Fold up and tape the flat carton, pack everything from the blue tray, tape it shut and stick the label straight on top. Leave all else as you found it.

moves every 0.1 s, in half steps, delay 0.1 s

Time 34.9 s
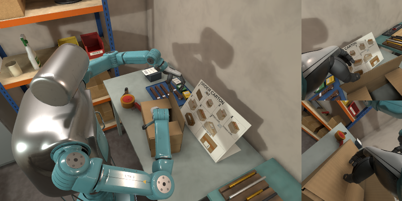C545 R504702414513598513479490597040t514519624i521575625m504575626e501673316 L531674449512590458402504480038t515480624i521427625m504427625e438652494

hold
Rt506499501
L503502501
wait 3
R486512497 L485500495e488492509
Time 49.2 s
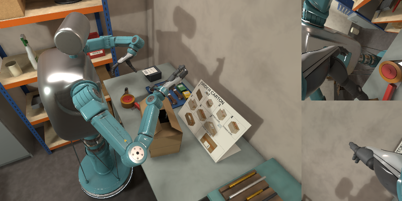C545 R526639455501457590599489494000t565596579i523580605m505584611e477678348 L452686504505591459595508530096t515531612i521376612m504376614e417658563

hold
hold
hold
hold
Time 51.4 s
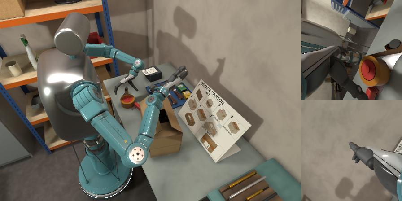C545 R526639454501457590599490494000t565596579i523580605m505584611e477678348 L451725501504591459596509528096t515531612i521376612m504376614e414672558

L499564498e505520485
L499572498
L502560499
L500554500
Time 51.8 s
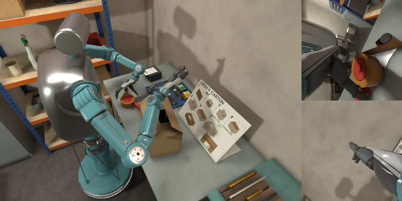C545 R526639454502457590599490494000t565596579i523580605m505584611e477678348 L451737501503591458596509527096t515531612i521376612m504376614e414676555

L498550501
L500532500
L500512500
hold
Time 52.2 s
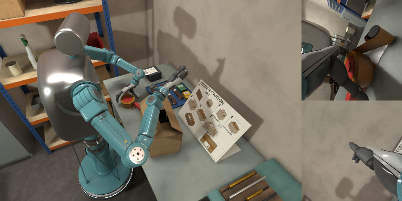C545 R526639454501457590599490494000t565596579i523580605m505584611e477678348 L451745501503591459596509527096t515531612i521376612m504376614e415680552

Lt501497501i500503502m501503502
Lt501495503i500505504m501505504
Li500505504m500505504
Lt500499501i500505504m500505504
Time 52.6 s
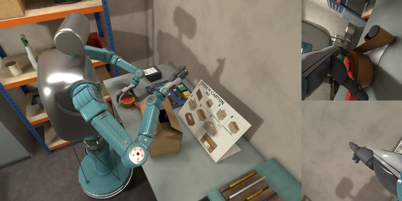C545 R526639454501457590599490494000t565596579i523580605m505584611e477678348 L451745501503591459596509527096t515528614i521380615m504379616e415680552

Lt500504497i500506504m500505504
Li500506504m500505504
Li500507503m500506503
Lt500501499i500506503m500506503
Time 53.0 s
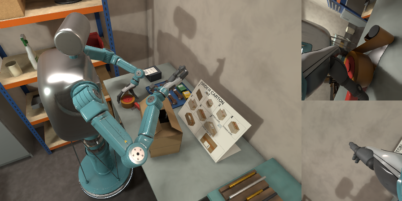C545 R526639454501457590599490494000t565596579i523580605m505584611e477678348 L451745501503591459596509527096t515531612i521387620m504386621e415680552

Lt500501499i500502501m500506503
Li500499500m500505503
Lm500505501
Lt500501500m500505501
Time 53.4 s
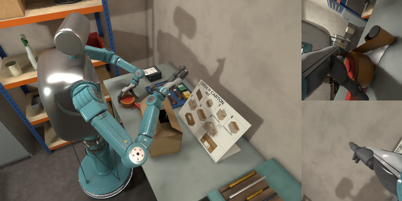C545 R526639454501457590599490494000t565596579i523580605m505584611e477678348 L451745501503591459596509527096t515532611i521388621m504393625e415680552

Lm500505501
Lt500496503i500506503m500503501
Lt500484509i500516505m500508501
Lt501471513i500525506m500513501
